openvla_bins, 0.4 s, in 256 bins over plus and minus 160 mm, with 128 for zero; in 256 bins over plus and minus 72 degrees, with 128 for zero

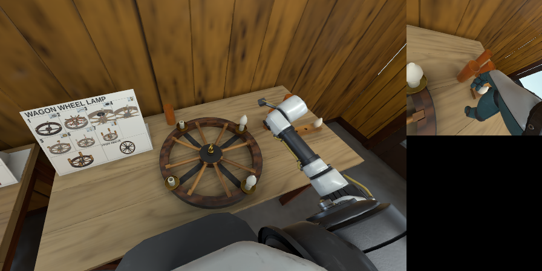R 333 -43 767, -1 63 78, 49 -68 55, 47, tips 15 16 124, 24 78 125, 7 78 125, -10 40 66, -22 39 60. Base. Camera 1503, 0 -62 -78

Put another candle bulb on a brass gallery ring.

167 125 141 128 99 92 125 128 128 128 128 128 128 128 128 128 128 128 128 128 128 128 128 128 128
